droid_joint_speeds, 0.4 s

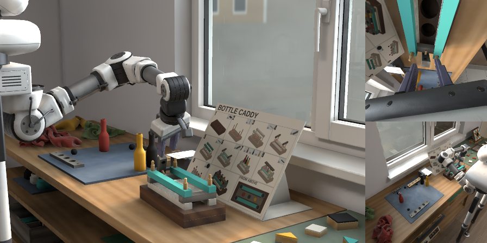R joints -5 114 90 107 73 113 -21, 578 -257 170, 17 48 -86, -95 -13 -27, 36. Torso joints 587. Base. Camera -249 -1573 538, 55 82 -18, 83 -56 0

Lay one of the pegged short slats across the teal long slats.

[0.15, 0.09, 0.25, -0.04, 0.01, 0.07, 0.59, 0.67, 0.003, 0.000, 0.000, 0.000]
